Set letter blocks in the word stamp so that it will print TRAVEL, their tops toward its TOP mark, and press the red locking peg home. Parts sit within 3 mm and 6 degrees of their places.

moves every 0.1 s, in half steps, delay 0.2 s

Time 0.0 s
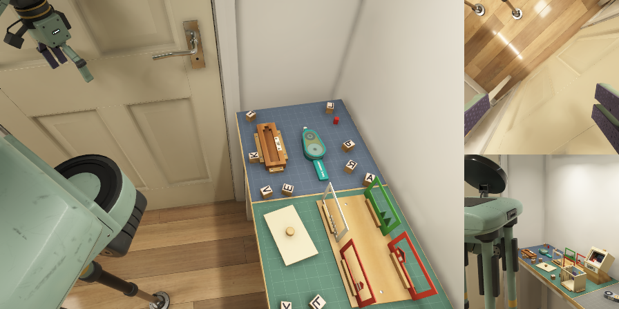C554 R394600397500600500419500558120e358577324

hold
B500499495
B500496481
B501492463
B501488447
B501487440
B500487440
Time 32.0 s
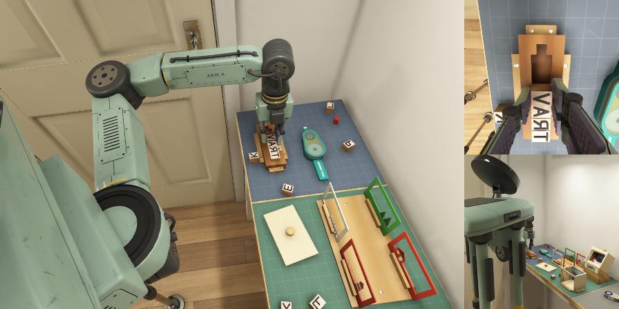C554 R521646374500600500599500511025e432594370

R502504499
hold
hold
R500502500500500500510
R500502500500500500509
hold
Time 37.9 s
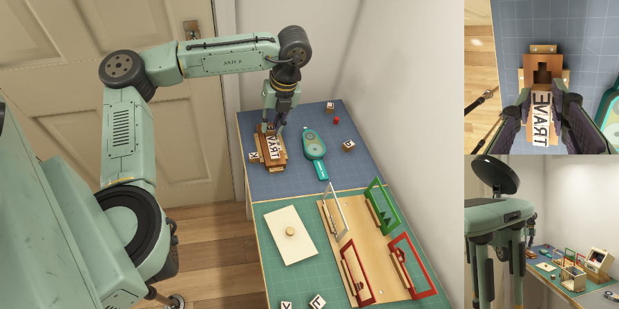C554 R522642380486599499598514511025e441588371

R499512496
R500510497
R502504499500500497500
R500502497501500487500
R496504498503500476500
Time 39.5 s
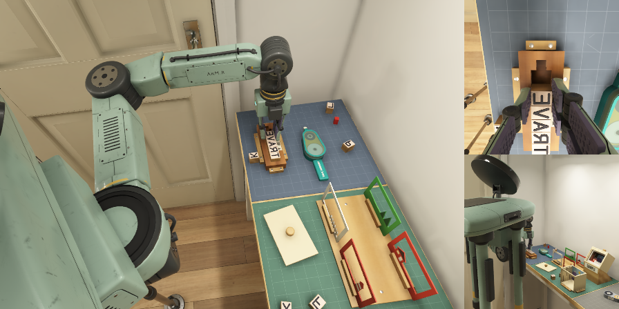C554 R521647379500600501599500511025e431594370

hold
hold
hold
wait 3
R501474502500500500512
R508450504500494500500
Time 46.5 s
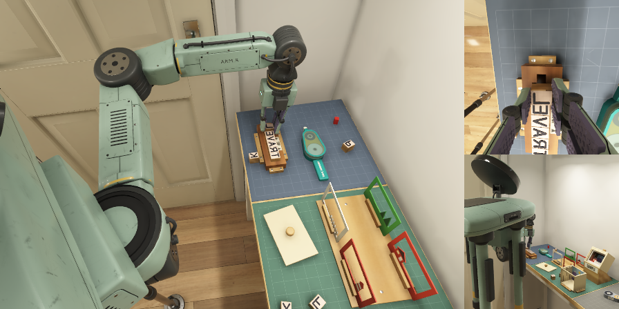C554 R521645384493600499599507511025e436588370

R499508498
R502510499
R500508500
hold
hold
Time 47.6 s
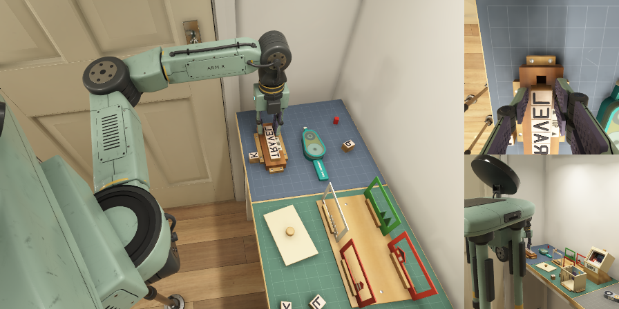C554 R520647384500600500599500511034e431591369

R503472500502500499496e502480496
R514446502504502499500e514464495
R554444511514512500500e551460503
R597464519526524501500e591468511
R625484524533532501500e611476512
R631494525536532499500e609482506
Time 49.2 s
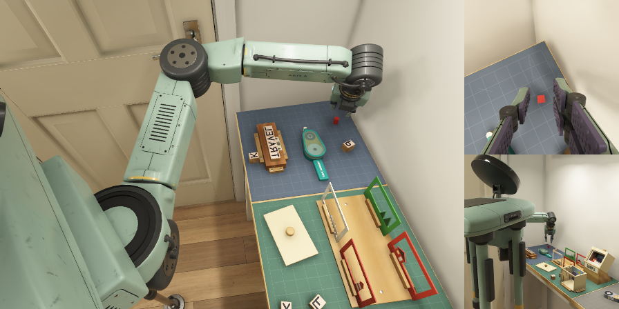C554 R574639394517587546594501465030e474584370

R497522500499490498500
R497542500500482500495
R499548498500482500500
R499536498500486500500
R499520498500492500500
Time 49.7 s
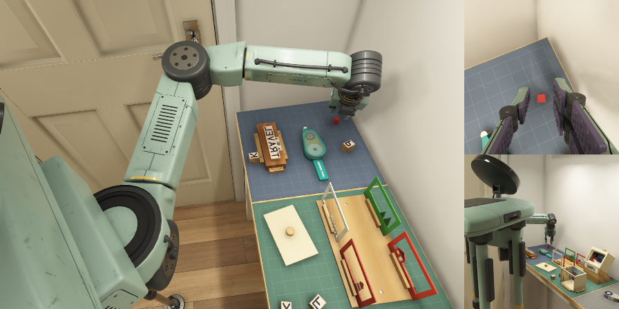C554 R574645394513587547596500472026e476587370

R499506498500496500500
hold
R500500500500500500475
R500500500
hold
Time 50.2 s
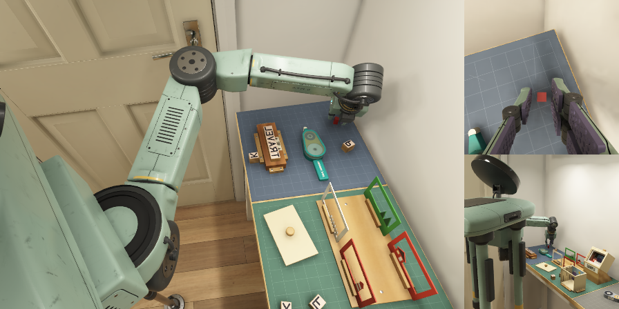C554 R574649394511587547597500478025e477588370

hold
hold
hold
hold
hold
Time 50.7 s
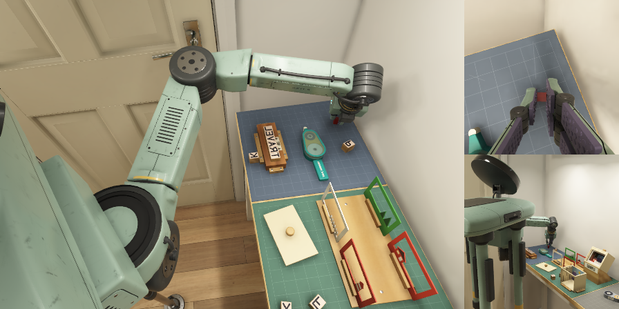C554 R574649394511587547597500478011e477588370

R500472500e499482496
R498442501500496500500e500464490
R487426499499476498500
R473434500499452498500
R463458499500432497500
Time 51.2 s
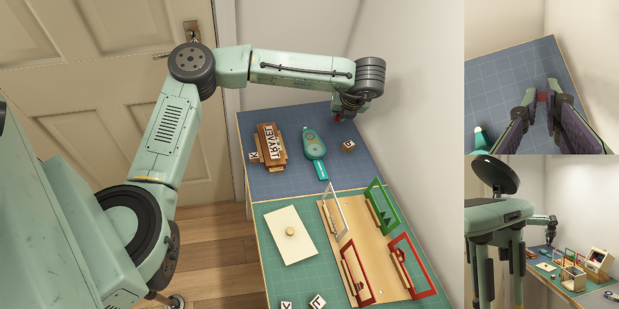C554 R573641394510587548598500480011e477582369

R457478498500420497500e531484485
R454494498500416497500e532490487
R454498498502416499500e534498489
R453500496503418498500e527506493
R455500495503416498500e524510495
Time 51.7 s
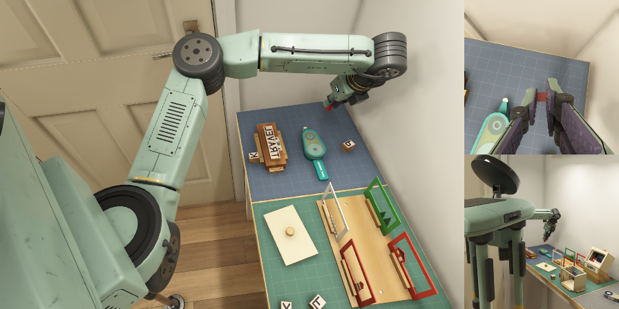C554 R563633394482588545590496544011e484579365

R453500496503416498500e518510497
R456502497503418500500e516494491
R454502498504416499500e510492493
R456498497504416499500e502498499
R455500495504418499500e494496502
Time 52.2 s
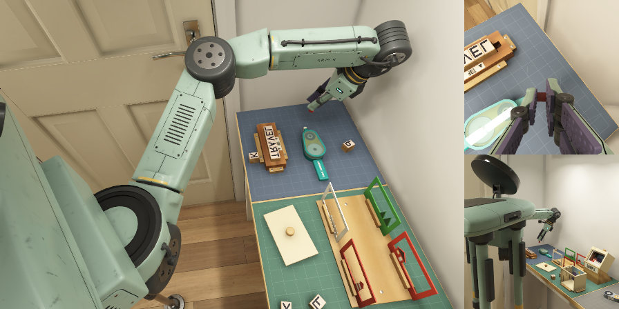C554 R551633393457587523536493593011e488579364

R456500497503418500500e490488500
R458500496503418500500e483486500
R458498496504418502500e476490505
R458500496504416502500e465494510
R459500497502418503500e455500512
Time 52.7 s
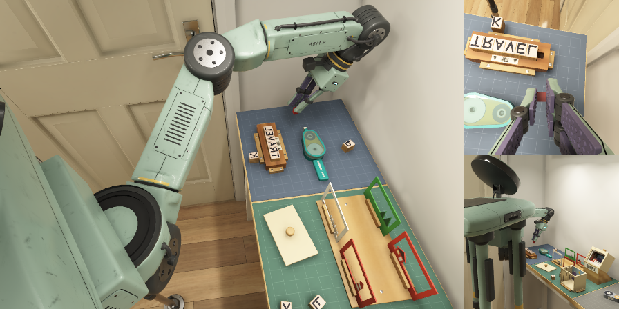C554 R540633392452587491463489592011e484577365

R459500497502416503500e444500515
R459502497502416503500
R459504497502418503500
R460508496500420503500
R466514497500426503500
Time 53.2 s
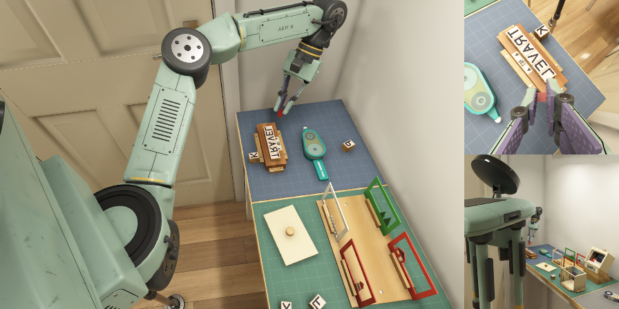C554 R529633391468587462410485542011e469576368

R470522499500438503500
R480530499498460501500
R490534500498480501500
R497524500500492500500
hold
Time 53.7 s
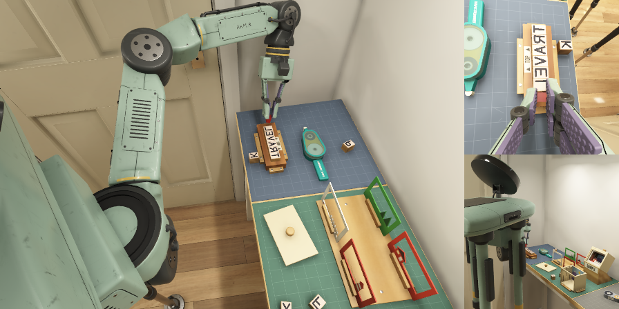C554 R521639390490586450402483491011e454578369

hold
hold
R500502500
R499504498
R499508496
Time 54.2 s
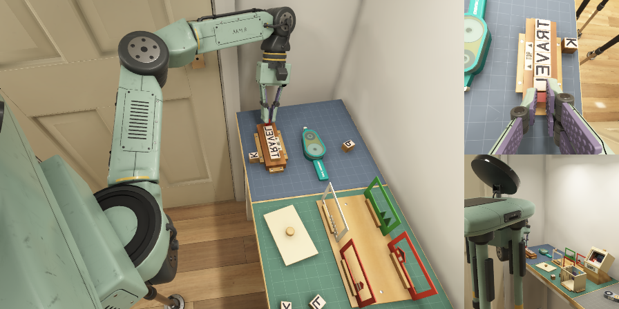C554 R521641390491586450402483489011e453578370

R500510497
R500510500
R500508500
R500504500501500494500
R497502500501500484500e465514503
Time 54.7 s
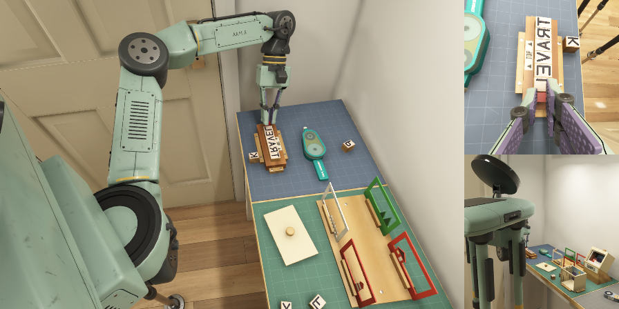C554 R521643390491586450402483489011e453579370

R493502500503500476500e441526503
R493502500503500476500
R496502501501500484500
R498502501500500493500
R498502501500500497500
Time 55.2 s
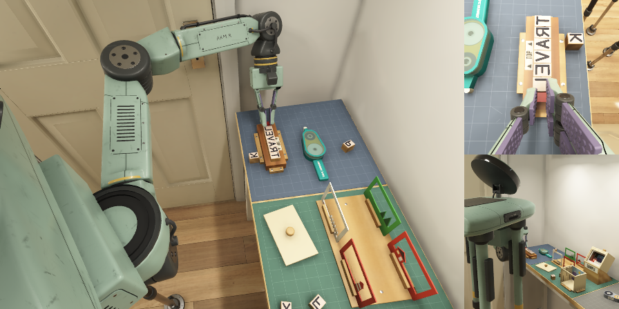C554 R520643390505587451401499489011e442583370

hold
hold
R500504500
R500508500
R500510500
R501512502
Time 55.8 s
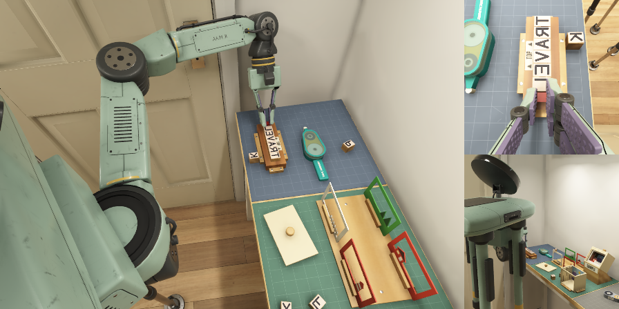C554 R520643390506587451401501489011e441583370

R501514502
hold
R500510500
hold
hold
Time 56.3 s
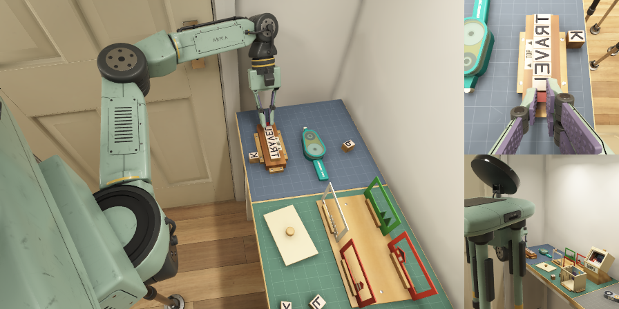C554 R520644390506587451401501489011e441584370

R500506500
R500502500501502502510
R500502500501502502508
R500500500500500500500
hold
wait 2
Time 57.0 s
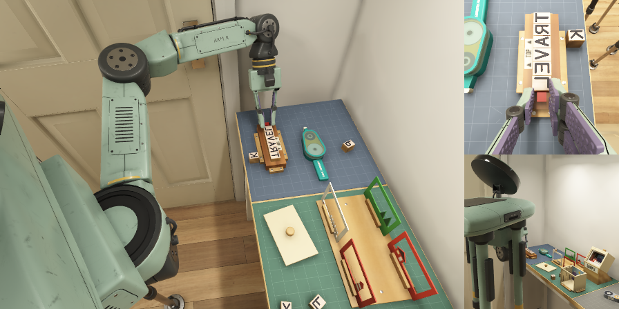C554 R520644390505587451401500489019e441584370

R500490493
R501480487
R503478483
R506484484
R514492492
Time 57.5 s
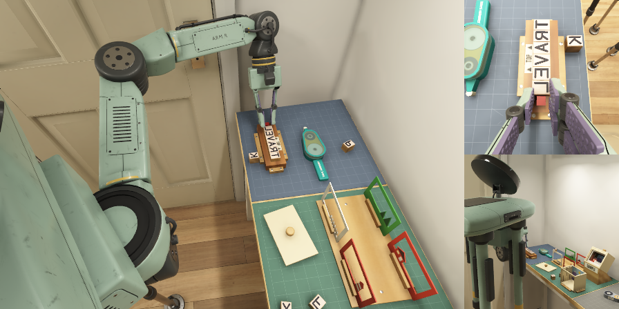C554 R520641388505587452401500489019e440582369

R524498500
R521504502
R508506501
R500504500
hold
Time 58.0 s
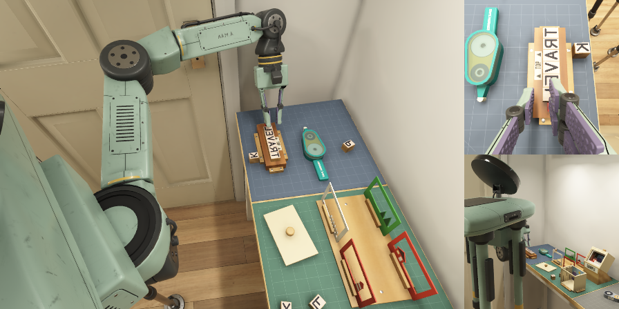C554 R524641387505587451401500489019e443583370

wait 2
R500502500
R500508500
R500512500
R500514500
R500518500
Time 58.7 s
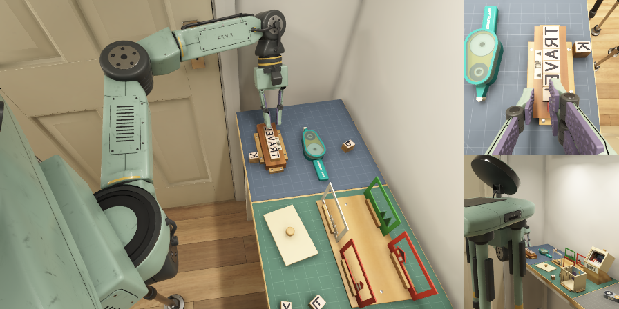C554 R524641387506587451401500489019e443583370

R500522497
R500520500
R500516500
hold
hold
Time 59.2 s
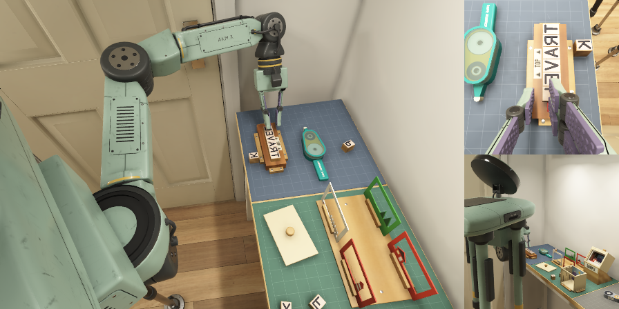C554 R524643387505587452401500489019e443584370

R500486497500500500500
R501452494503500500540
R503414480512500499540e487462485
R504400470517500500540e480462482
R502414469518500502540e484474487
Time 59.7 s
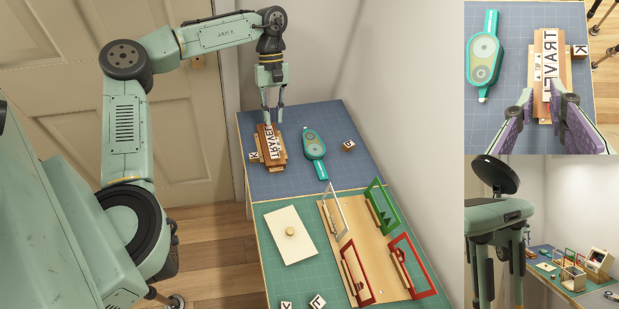C554 R524634385505589455401500489027e442580369

R503438473517500503535
R501468484
R501488494503500500500
hold
hold
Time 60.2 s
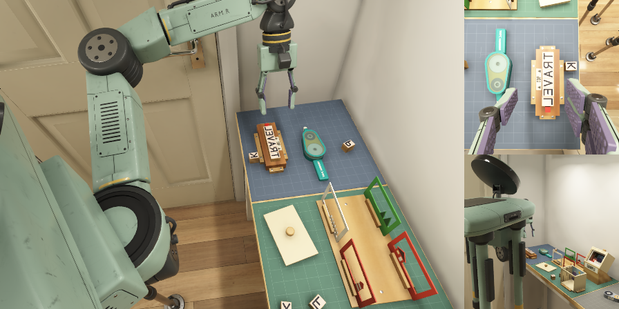C554 R524620380504594466401500489070e439574366

hold
hold
hold
hold
hold
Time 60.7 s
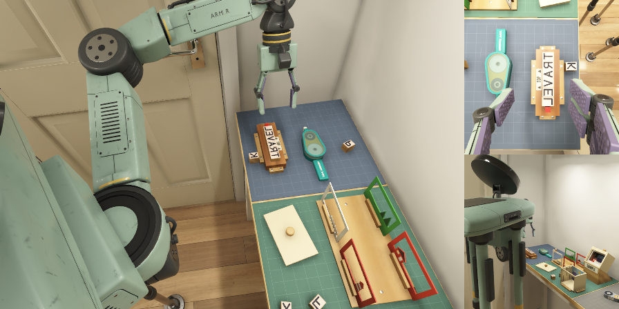C554 R524620380504594465401500489070e439574366

hold
hold
hold
hold
hold
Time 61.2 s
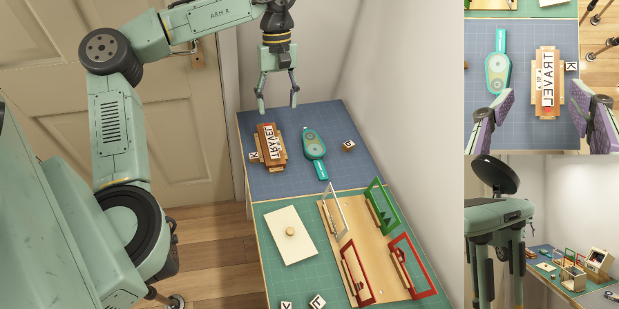C554 R524620380504594465401500489070e439574366

done
